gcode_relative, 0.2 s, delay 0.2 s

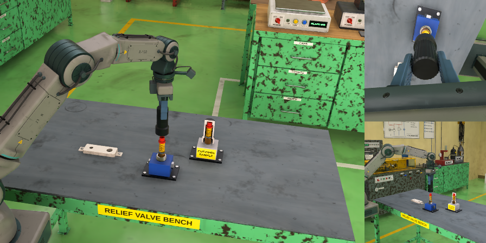R 510 -413 246, 0 0 -100, -98 -22 0, 38. Camera -742 -532 955, 86 4 -51, 7 -100 5

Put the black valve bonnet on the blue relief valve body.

G91 G1 X-0.3 Y-1.0 Z-15.0 A0.0 B0.0 C0.0 S0.1
